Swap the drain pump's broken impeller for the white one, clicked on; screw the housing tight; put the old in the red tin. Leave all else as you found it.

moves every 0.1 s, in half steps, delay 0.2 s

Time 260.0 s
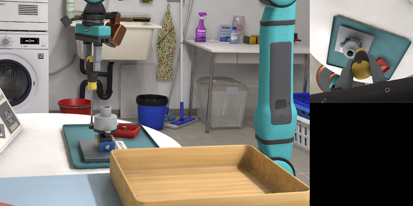C513 R459570628500600501442500582031

R502488501498440499500
R503490499498390499500
R502496501498368499500
R504496499500360500500
R503498498500358500500
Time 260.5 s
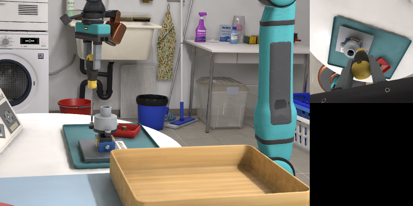C513 R459569628501600500423500564031

R504496498500358500500
R502496502498358500500
R506496504498358502500
R506498501500356502500
R506498501499356502500
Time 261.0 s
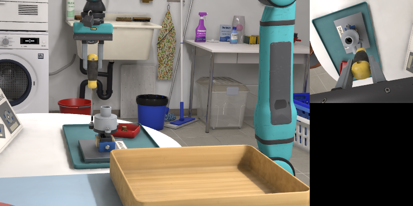C513 R459569628501600500405501470031

R503498500500356500500
R503498500500358500500
R503496501500358500500
R503496501500358500500
R502496502500358500500
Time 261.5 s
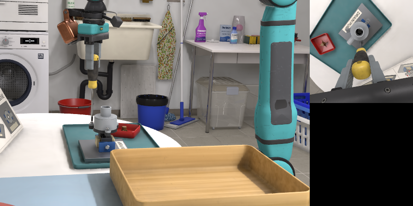C513 R460569628500600500485500401031

R502498504498356500500
R501498504498356499500
R501498503498356499500
R502496501500358500500
R500496500500358500500
